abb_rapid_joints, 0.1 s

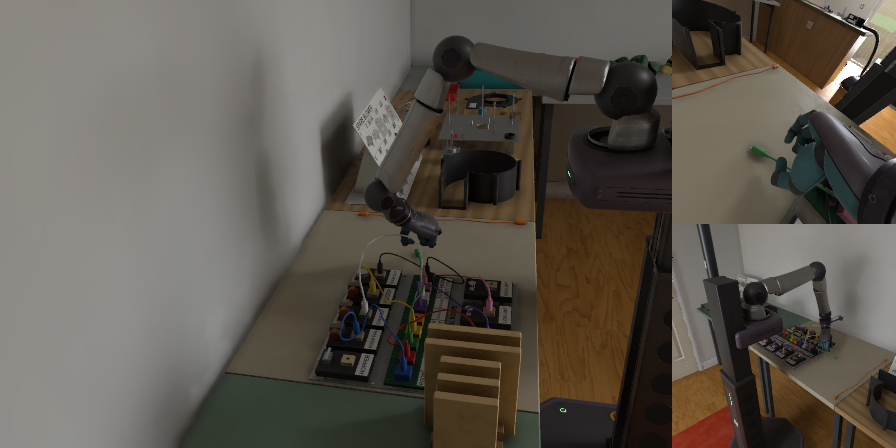R joints 9 81 17 73 130 -70 16, 491 -104 58, 11 -29 -95, -91 -41 2, 13, tips 17 27 107, 17 67 108, 6 43 74, -10 41 66, -22 39 60. Torso joints 863. Base. Camera 279 1360 885, 25 -85 -46, -97 -25 -6
MoveAbsJ [9.4,81.3,16.7,73.3,130.2,-70.2,16.3], vmax, fine, tool0;
g_MoveTo 12.6;
Set_thumb [17.2,27.3,106.6];
Set_index [17.2,66.6,108.0];
Set_middle [6.4,43.2,74.3];
Set_ring [-9.8,40.6,66.0];
Set_little [-21.7,38.8,59.6];
Set_torso [862.7];
Set_base [0.0,0.0,0.0];

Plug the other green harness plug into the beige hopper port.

MoveAbsJ [10.2,85.8,16.5,66.7,133.1,-71.8,19.8], vmax, fine, tool0;
g_MoveTo 13.0;
Set_thumb [17.2,27.1,106.2];
Set_index [16.9,67.0,107.9];
Set_middle [6.3,43.3,74.3];
Set_ring [-9.8,40.2,66.2];
Set_little [-21.5,38.8,59.6];
Set_base [0.1,0.0,0.0];
